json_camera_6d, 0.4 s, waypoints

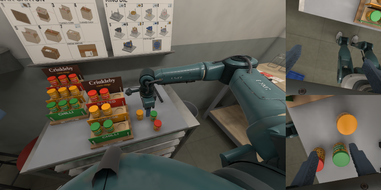R 18 83 528, 0 73 68, -24 -66 71, 56. L -353 50 179, 0 73 68, 96 -18 19, 110. Base. Head -15 43. Camera 551, 0 -73 -68
{"right": {"position": [0.018, 0.083, 0.528], "rotation": [-0.971, 0.165, -0.173, -0.239, -0.662, 0.710], "gripper": 0.056}, "left": {"position": [-0.353, 0.050, 0.179], "rotation": [-0.263, -0.657, 0.706, 0.965, -0.180, 0.192], "gripper": 0.110}, "base": [0.000, 0.000, 0.000], "head": [-0.266, 0.749]}

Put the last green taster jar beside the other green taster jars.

{"right": {"position": [0.065, 0.086, 0.559], "rotation": [-1.000, 0.005, -0.006, -0.008, -0.681, 0.732], "gripper": 0.056}, "left": {"position": [-0.354, 0.050, 0.179], "rotation": [-0.263, -0.657, 0.706, 0.965, -0.179, 0.192], "gripper": 0.110}, "base": [0.000, 0.000, 0.000], "head": [-0.266, 0.749]}
